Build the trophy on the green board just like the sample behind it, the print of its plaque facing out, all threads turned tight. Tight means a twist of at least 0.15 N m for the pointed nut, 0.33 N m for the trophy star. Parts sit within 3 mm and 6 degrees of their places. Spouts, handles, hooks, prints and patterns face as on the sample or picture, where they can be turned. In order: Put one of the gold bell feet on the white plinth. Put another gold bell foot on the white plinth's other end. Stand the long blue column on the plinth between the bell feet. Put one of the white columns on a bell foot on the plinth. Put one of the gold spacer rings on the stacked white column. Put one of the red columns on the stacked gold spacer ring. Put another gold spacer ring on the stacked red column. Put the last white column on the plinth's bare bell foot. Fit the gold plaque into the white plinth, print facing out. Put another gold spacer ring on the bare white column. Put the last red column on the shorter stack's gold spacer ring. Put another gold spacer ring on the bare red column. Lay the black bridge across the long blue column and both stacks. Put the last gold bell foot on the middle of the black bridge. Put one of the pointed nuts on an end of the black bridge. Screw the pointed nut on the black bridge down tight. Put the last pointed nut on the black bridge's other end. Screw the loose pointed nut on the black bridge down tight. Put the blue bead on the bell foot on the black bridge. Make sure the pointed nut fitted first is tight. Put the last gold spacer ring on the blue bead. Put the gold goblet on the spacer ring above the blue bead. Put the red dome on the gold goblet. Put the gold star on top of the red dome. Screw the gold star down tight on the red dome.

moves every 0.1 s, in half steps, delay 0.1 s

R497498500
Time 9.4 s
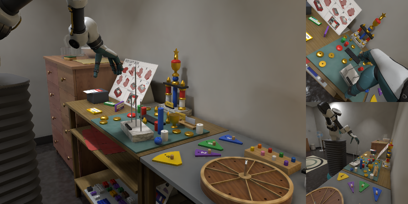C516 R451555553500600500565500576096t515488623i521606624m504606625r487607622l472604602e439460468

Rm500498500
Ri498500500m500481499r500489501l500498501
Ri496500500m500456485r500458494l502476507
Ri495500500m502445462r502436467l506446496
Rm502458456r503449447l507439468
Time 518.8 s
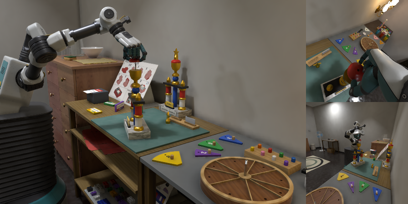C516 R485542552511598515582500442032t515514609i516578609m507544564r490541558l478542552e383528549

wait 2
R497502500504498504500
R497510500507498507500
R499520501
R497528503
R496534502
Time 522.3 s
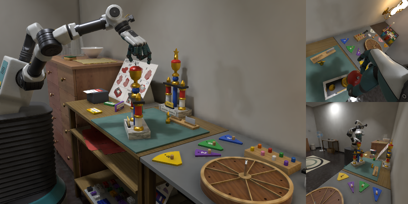C516 R489541556504599515587504450074t515495624i519602625m505566617r490540565l478539559e387521559

Ri503502499m501528502l500500501
Rm500512499
hold
R502504510497496503500t500511502i501492500m500488500
R511514527493490504500t500511501m500488500
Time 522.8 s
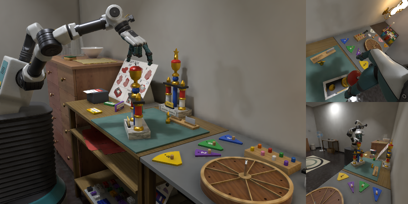C516 R489541556504599515587504450096t515488623i523601626m506605625r490540566l478539560e388521560

R524532542486482506500t500514501i500492500m500488500
R533552547482476508500t500510500i500493499m500488500
R537570545479474508500t500511500i500491499m500488500
R537580543479474508500t500511500i500491500m500488500
R531576537482476505500t500511500i500489500m500488500
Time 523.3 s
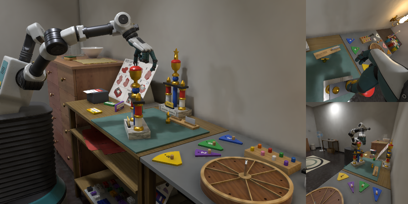C516 R496553565496600501594504465062t515508625i524586625m506583625r490540566l478539560e395522567

R524566530486480503500t500510500i500488500m500488500
R515546519490488502500t500509500i500488500m500489500
R505522510t500509500m500495500
Rt500505500i500494500m500497500
Rt500504500
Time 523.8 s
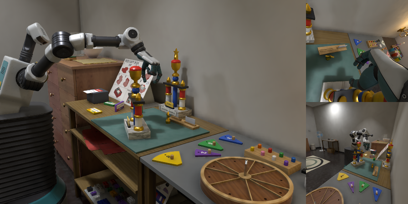C516 R501566570493599491597504476032t515522625i524570626m506569626r490540566l478539560e398524569

Rt500503499m500498499
Rt500511497i499494498m500494498r500500498l501500498
Rt500502500i500499500m500499500r500500499l501500500
B502496501
Rm500503501r500500501 B507484503
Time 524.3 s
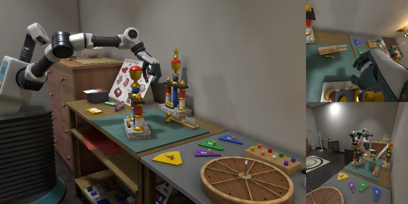C516 R501566570494599491597504476021t515529624i523565625m506565625r490540565l479539559e399524569

Ri500501500 B513470506
B518460509
B519459509
B515467507
B508482503
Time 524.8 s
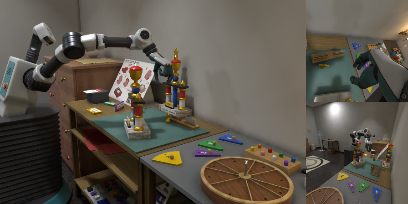C516 R520568566493599492598505478025t515527625i524567625m506567625r490540566l479539560e418525563

hold
hold
hold
R503506497
hold
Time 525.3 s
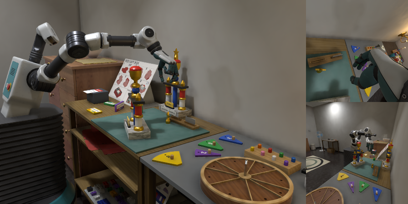C516 R521565566494599491598504479025t515527625i524567625m506567625r490540566l479539560e419524562

hold
hold
hold
hold
hold
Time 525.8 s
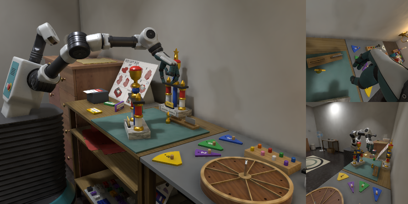C516 R522566566494599491598504479025t515527625i524567625m506567625r490540566l479539560e419524562

R498520511497492500500
R497544524493482499500
R497570535490474499500
R499580542491470497500
R499588545490468496500
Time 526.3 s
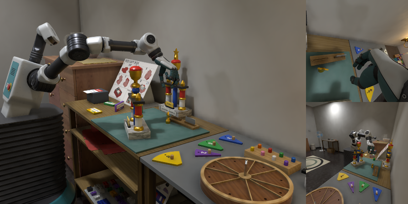C516 R522576570496599486600503491025t515527625i524567625m506567625r490540566l479539560e419529558

R499588545490466496500
R497588544490466496500
R499586542490468496500
R497574535490472496500
R497558530493478496500
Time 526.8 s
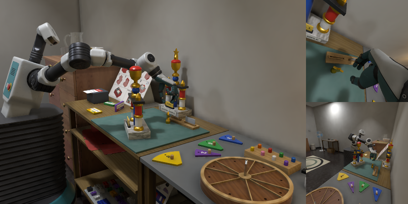C516 R523598581504597477598501518025t515527625i524567625m506567625r490540566l479539560e423538554

R496530516497488497500
R496510507
hold
hold
hold
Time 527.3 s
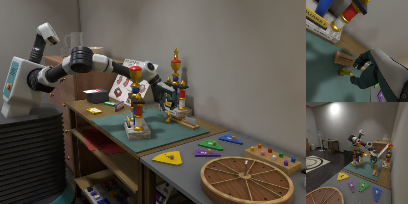C516 R523604584507597475597500526025t515527625i524567625m506567625r490540566l479539560e424539553

hold
hold
R497494497
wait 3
R497522500t500506500i500495500m500495500
R497546500
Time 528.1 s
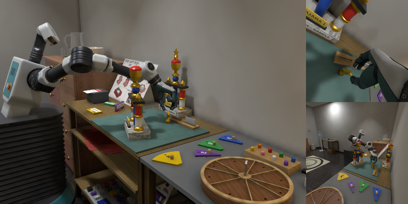C516 R523605583507597475597500526023t515528625i524566625m506566625r490540566l479539560e424540553

R496552499t500506500i500495500m500495500
R497534500t500505500i500495500m500495500
R497516500t500505500i500495500m500495500
Rt500505500i500495500m500495500
Rt500505500i500495500m500495500
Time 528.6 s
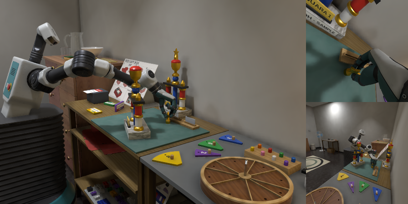C516 R523614583507597475597500526006t515536625i524558626m506558625r490540566l479539560e426544553

Ri500495500m500495500
Rt500505498i500498499m500498499
Rt501514495i499495498m500495497r500500498l500500498
Rt502523491i498492496m500492495r500500497
R493480499t502523490i497489495m499490494l501500497
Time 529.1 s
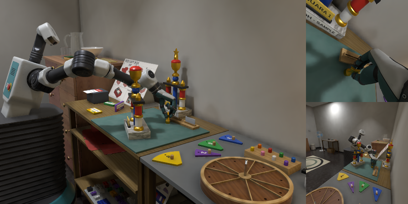C516 R523614583507597475597500526002t515538624i524556626m506556625r490540565l479539558e426544553

R490452496t502523490i497488495m499489494r500500497
R483420489r500500497l501500497
R475400480t503522491
R468392473m499489495r500500497l500500498
R462390470l500500498
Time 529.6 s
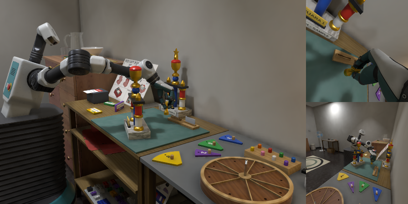C516 R520596580507597475597500526002t515539624i523556625m506556625r490540561l479540555e420542547

R461392469
R461392469500502500500r500501497l500501498
R462392467
R459390467
R459390467r500501499l500501499
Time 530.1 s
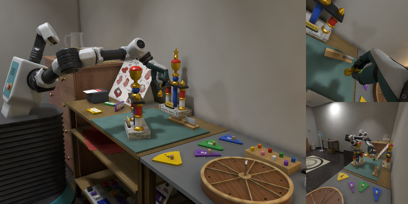C516 R511570572507597475597499525002t515539624i523556625m506556625r490541557l479541552e412537541

R459394467
R459394467499502501500
R458394466r499501499l500501499
R454396465
R449400461
